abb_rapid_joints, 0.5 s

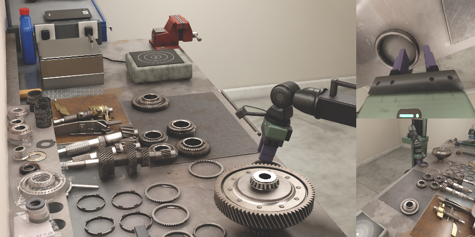R joints -39 149 173 8 -79 147, 620 501 43, 7 23 -97, 95 -31 0, 36. Torso joints 654. Base. Camera -744 1125 838, 88 -24 -42, -26 -97 0
MoveAbsJ [-39.5,149.1,173.4,7.8,-78.6,146.5], vmax, fine, tool0;
g_MoveTo 36.3;
Set_torso [654.3];
Set_base [0.0,0.0,0.0];

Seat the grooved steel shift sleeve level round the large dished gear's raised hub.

Set_torso [643.7];
